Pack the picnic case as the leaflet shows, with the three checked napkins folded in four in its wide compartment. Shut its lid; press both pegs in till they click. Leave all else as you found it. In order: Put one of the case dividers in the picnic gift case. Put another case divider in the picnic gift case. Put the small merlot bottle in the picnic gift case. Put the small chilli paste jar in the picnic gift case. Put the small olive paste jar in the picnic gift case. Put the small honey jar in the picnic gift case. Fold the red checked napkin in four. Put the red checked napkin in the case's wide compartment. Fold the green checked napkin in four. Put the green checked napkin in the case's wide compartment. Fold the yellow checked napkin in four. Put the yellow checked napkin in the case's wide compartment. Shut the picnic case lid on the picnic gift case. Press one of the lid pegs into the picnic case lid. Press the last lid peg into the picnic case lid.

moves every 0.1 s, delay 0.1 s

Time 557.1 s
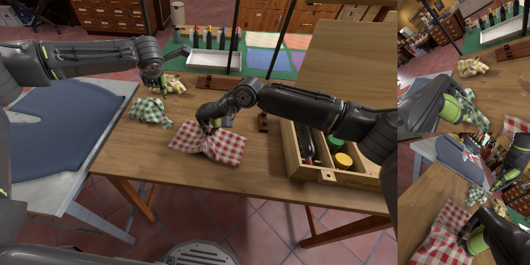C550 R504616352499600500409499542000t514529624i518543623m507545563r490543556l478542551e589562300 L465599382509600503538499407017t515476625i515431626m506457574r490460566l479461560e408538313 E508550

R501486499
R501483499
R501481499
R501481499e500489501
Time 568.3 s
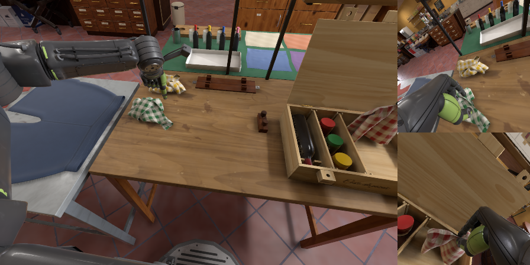C550 R650584355503599514517486597000t515529624i518543623m507545563r490543556l478542551e630548251 L465599382508600503538499407017t515476625i515431626m506457574r490460566l479461560e407538313 E508550

R495502483509500498500
R495502483508500499500
R495503484507500499500
R496503484505500499500
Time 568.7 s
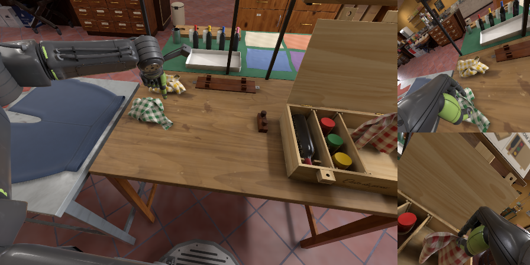C550 R649585349505596528517472594000t515529624i518543623m507545563r490543556l478542551e632551237 L465599382508600503538500407017t515476625i515431626m506457574r490460566l479461560e407538313 E508550

R496505485504500500500
R496506485504500500500
R496506485504500499500
R496507485504500499500
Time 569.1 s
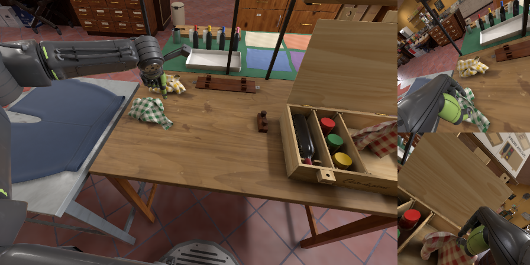C550 R648588343506594535517465592000t515529624i518543623m507545563r490543556l478542551e633551228 L465599382508600503538499407017t515476625i515431626m506457574r490460566l479461560e407538313 E508550

R496507487503500500500
R497505490502500500500
R498503494502500499500
R498501497
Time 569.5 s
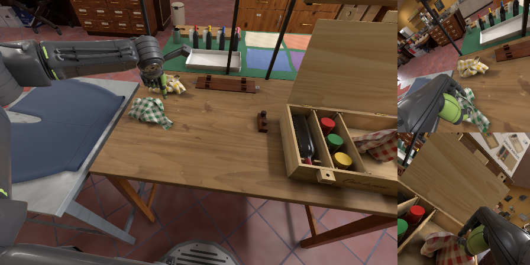C550 R647591338507592539517460590000t515529624i518543623m507545563r490543556l478542551e632551221 L465599382508600503538500407017t515476625i515431626m506457574r490460566l479461560e407538313 E508550

hold
hold
hold
hold
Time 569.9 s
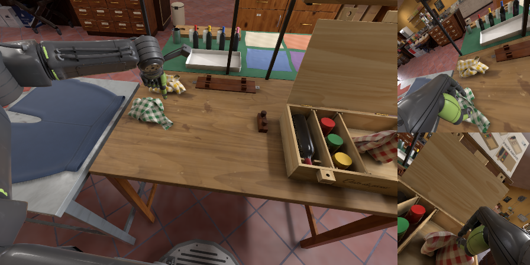C550 R647592337508591540517459590000t515529624i518543623m507545563r490543556l478542551e632551220 L465599382508600503538500407017t515476625i515431626m506457574r490460566l479461560e407538313 E508550

hold
R499493498499500500500
R498487495498500500500
R497480492496500501500
R497475489495500501500
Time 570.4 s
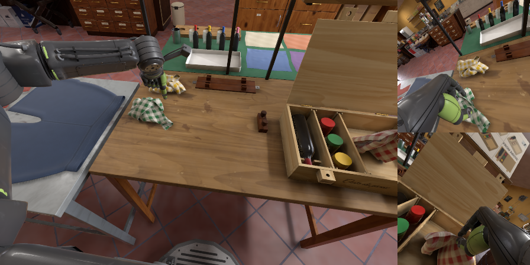C550 R647588336507592538517462591000t515529624i518543623m507545563r490543556l478542551e632551220 L465599382508600503538500407017t515476625i515431626m506457574r490460566l479461560e407538313 E508550

R496474486494500501500
R495475484494500501500
R495477482494500501500
R496479480494500501500
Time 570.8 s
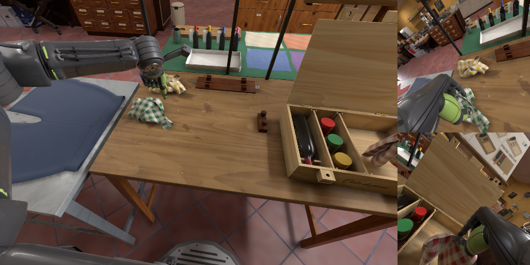C550 R645578329506595530517470594000t515529624i518543623m507545563r490543556l478542551e632550218 L465599382508600503538500407017t515476625i515431626m506457574r490460566l479461560e407538313 E508550

R495480479494500501500
R495481478495500501500
R495483477496500501500
R494484476496500501500e499503491
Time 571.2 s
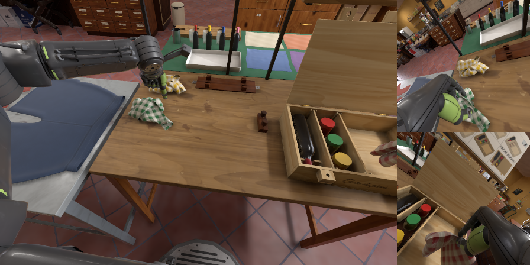C550 R644570320505597522518478596000t515529624i518543623m507545563r490543556l478542551e631550214 L465599382508600503538500407017t515476625i515431626m506457574r490460566l479461560e407538313 E508550

R494486475495500501500e499504491
R494489474495500501500e497503489
R494493473495500501500e495502487
R493498473495500501500e495503486
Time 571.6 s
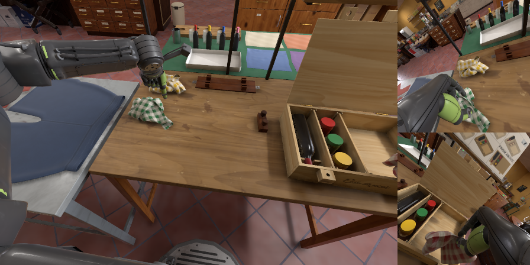C550 R642565309503599515518484597000t515529624i518543623m507545563r490543556l478542551e630551209 L465598382508600503538500407017t515476625i515431626m506457574r490460566l479461560e408538313 E508550

R494501473495500501500
R494503473495500501500
R493505473495500501500
R494507474495500501500
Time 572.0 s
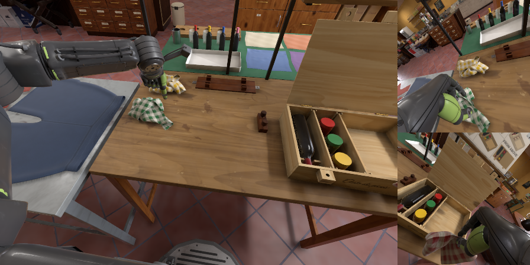C550 R639567297502600508518492598000t515529624i518543623m507545563r490543556l478542551e628553202 L465599383508600503538500407017t515476625i515431626m506457574r490460566l479461560e408538314 E508550

R495513478496500501500
R496519483496500501500
R497524488497500501500
R498524493498500501500e494505489
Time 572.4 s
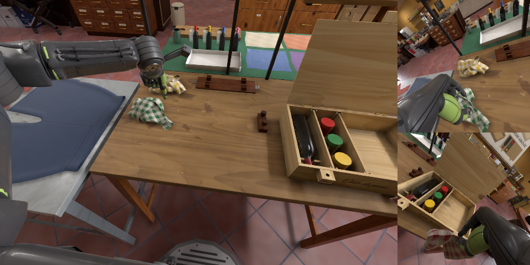C550 R638575288501600502518498598000t515529624i518543623m507545563r490543556l478542551e624553194 L465599383508600503538500407017t515476625i515431626m506457574r490460566l479461560e408538314 E508550

R498518496
R498511499499500500500
hold
R499500500
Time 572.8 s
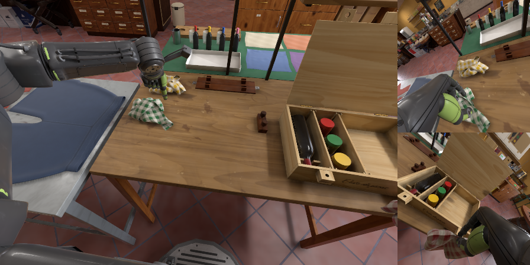C550 R638583287500600500518500598000t515529624i518543623m507545563r490543556l478542551e622555191 L465599383508600503538500407017t515476625i515431626m506457574r490460566l479461560e408538314 E508550

hold
hold
hold
R499500502
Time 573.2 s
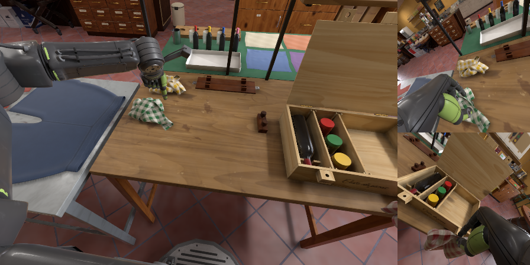C550 R638583287500600500519500598000t515529624i518543623m507545563r490543556l478542551e623555191 L465599383508600503538500407017t515476625i515431626m506457574r490460566l479461560e408538314 E508550

R500501506
R501503509499500500500
R501505512498500500500
R501505514498500500500
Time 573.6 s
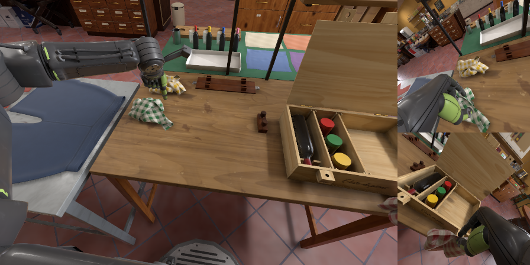C550 R638584290500600499518501598000t515529624i518543623m507545563r490543556l478542551e624554193 L465599383508600503538500407017t515476625i515431626m506457574r490460566l479461560e408538314 E508550

R501505515
R502506515499500500500
R502506515498500500500
R502506515498500500500
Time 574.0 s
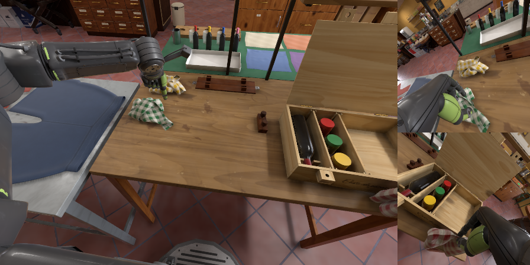C550 R639587297500600496518504598000t515529624i518543623m507545563r490543556l478542551e627553200 L465599383508600503538500407017t515476625i515431626m506457574r490460566l479461560e408538314 E508550

R501507515498500500500
R502507514498500500500
R502506514498500500500
R502507515497500500500
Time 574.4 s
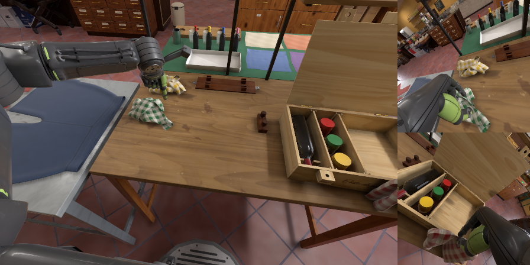C550 R641591303499600492518508598000t515529624i518543623m507545563r490543556l478542551e630552207 L465599383508600503538500407017t515476625i515431626m506457574r490460566l479461560e408538314 E508550

R502507515497500500500
R502507515498500501500
R502507515498500501500
R502507514498500500500
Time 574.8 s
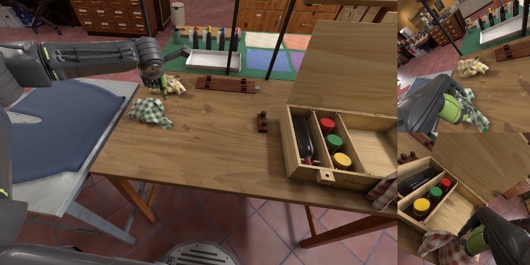C550 R642595310498599488518512598000t515529624i518543623m507545563r490543556l478542551e632551216 L465599382508600503538500407017t515476625i515431626m506457574r490460566l479461560e408538313 E508550

R501507514
R501506515499500500500
R502506515
R502506514499500500500
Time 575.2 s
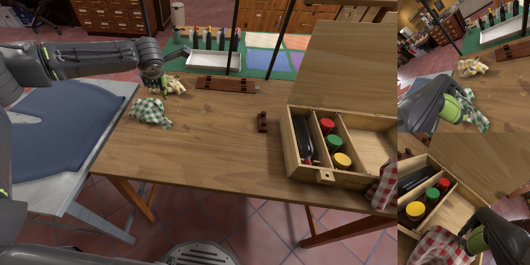C550 R643598317497599486518515597000t515529624i518543623m507545563r490543556l478542551e633551224 L465599382508600503538500407017t515476625i515431626m506457574r490460566l479461560e408538313 E508550

R502506514
R502506515
R502507515499500499500
R502507514
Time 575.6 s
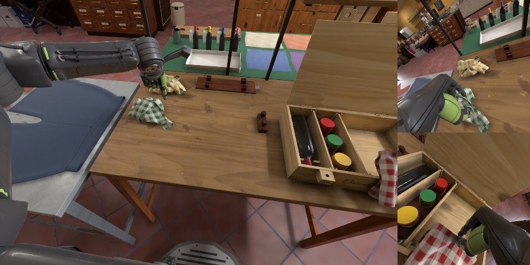C550 R644602324497599485518516597000t515529624i518543623m507545563r490543556l478542551e633551231 L465599382508600503538500407017t515476625i515431626m506457574r490460566l479461560e407538313 E508550

R501507514499500500500
R501508514
R501508514
R502509512
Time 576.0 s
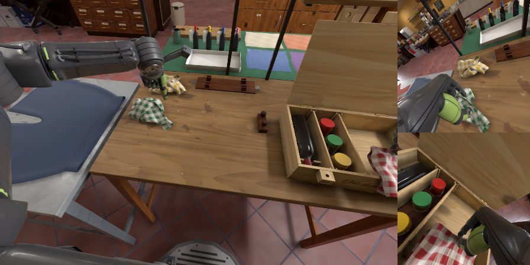C550 R645606330497598483518517597000t515529624i518543623m507545563r490543556l478542551e632552239 L465599382508600503538500407017t515476625i515431626m506457574r490460566l479461560e407538313 E508550

R502509512
R501508511
R500507508
R500505506
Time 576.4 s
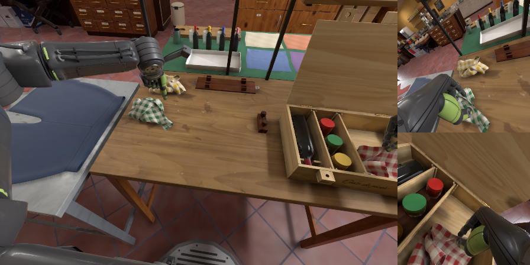C550 R646610336497598483518517597000t515529624i518543623m507545563r490543556l478542551e631553245 L465599382508600503538500407017t515476625i515431626m506457574r490460566l479461560e407538313 E508550

R500503504
hold
R499499500
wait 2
R499499500
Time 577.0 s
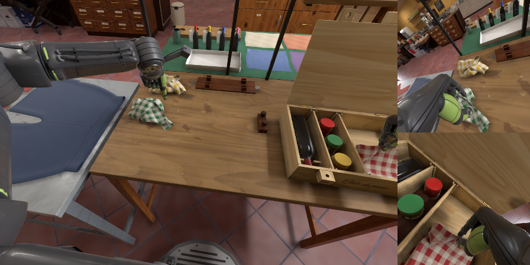C550 R646612338497599483518517597000t515529624i518543623m507545563r490543556l478542551e631554247 L465599382508600503538500407017t515476625i515431626m506457574r490460566l479461560e407538313 E508550

R500501502501500500500
R500503505
R500504507502500499500
R499505508502500499500
